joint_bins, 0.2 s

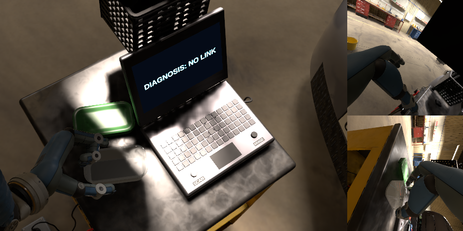R joints 125 6 -12 133 -11 71 -60, 623 -440 988, 55 -58 -60, 73 69 0, 67, tips 27 11 198, 27 138 200, 11 70 119, -19 65 106. L joints 141 30 41 141 31 63 18, 630 78 1267, 54 -67 -51, -76 -65 6, 154, tips 26 17 196, 37 -167 199, 7 -168 200, -22 -169 194. Torso joints 372. Camera 377 -714 1988, 42 18 -89, 54 -84 8

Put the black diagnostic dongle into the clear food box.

137 120 133 127 141 117 129 112 128 128 128 128 128 128 128 128 129 128 128 128 128 128 128 128 128 128 128 255 128 128 128 128 128 128 128 128 128 128 128 128 128
